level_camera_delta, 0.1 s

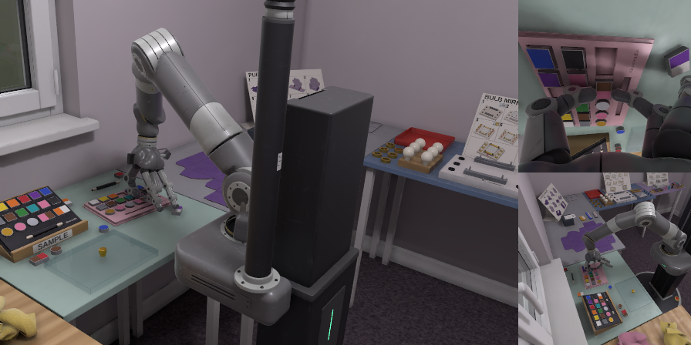R -322 735 1478, -7 98 -17, 76 -6 -65, 24, tips 0 -25 158, 30 125 157, 0 22 160, -30 124 158. Base. Camera 756, 3 39 92, 100 -7 0

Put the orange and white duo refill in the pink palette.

R501494501500500500501t500500500i500500500m500500500r500501500 B500500500
